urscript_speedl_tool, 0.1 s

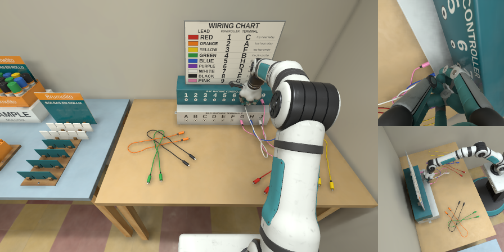R 296 573 734, 2 96 29, 97 -9 24, 14, tips 0 24 107, 9 -5 146, 5 12 147, 4 -7 127, 23 9 81. Base. Head 0 45. Camera 1557, 0 71 71, 100 0 0

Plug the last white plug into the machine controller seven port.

speedl(in_tool([0.000, 0.000, 0.000, 0.00, 0.00, 0.00]), a=5)
rq_move(212)
set_thumb([0.000, 0.000, 0.000])
set_index([0.009, 0.002, -0.010])
set_middle([0.000, 0.000, 0.000])
set_ring([0.000, 0.000, 0.000])
set_little([0.000, 0.000, 0.000])
set_base([0.000, 0.000, 0.00])
set_head([0.00, 0.00])
